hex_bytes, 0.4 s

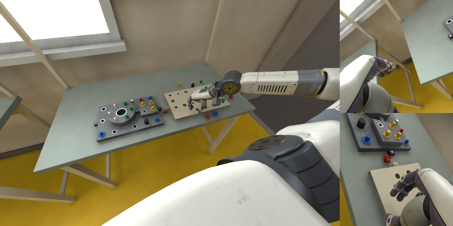R 137 458 411, 0 100 0, -85 0 53, 31, tips 15 24 125, 24 70 125, 6 70 126, -10 40 66, -21 39 60. L -504 218 19, 0 100 0, 47 0 -88, 96, tips 15 12 123, 21 -106 124, 4 -106 125, -13 -107 122, -28 -104 102. Base. Head -28 50. Camera 542, 0 77 64, 100 0 0

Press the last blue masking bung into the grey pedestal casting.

5174CD856800800800AD7800800800800800800800800800800800800800800800800800800800800800000800800800800800800800800800800800800800800800800800800800800
